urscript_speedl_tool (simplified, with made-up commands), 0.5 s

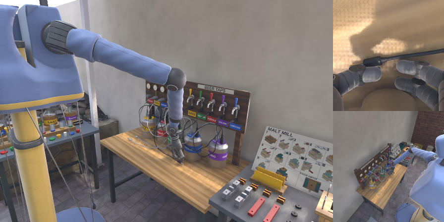R 110 828 1387, 20 98 7, -43 2 90, 22, tips 0 -22 159, 15 22 160, -15 22 160. Base. Camera 845, 1 31 95, 100 -2 0

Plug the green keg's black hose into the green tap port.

speedl(in_tool([0.005, -0.017, -0.050, 0.13, 0.04, 0.79]), a=5)
rq_move(218)
set_thumb([0.000, 0.000, 0.000])
set_index([0.000, 0.000, 0.000])
set_middle([0.000, 0.000, 0.000])
set_base([0.000, 0.000, 0.000])
